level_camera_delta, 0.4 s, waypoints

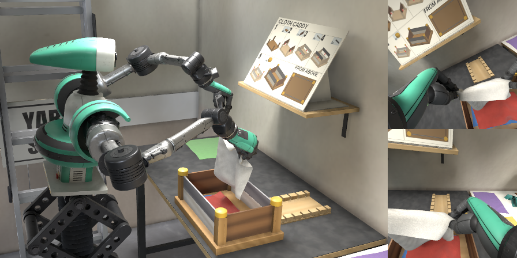R 173 587 1403, 0 88 48, 100 0 -2, 0, tips 16 40 125, 25 49 125, 6 50 125, -10 43 56, -22 42 51. L 111 501 1538, 6 99 -10, -85 0 -53, 0, tips 13 -40 125, 24 -49 125, 7 -51 127, -10 -43 56, -22 -42 51. Base. Camera 1660, 1 34 94, 100 -2 0

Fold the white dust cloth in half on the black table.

R500483486489487500500t505541476i491480490m498480487r500500500l501499500 L496503497501506500500t507457475i494520490m497522486r500500500l500500500 B500500500
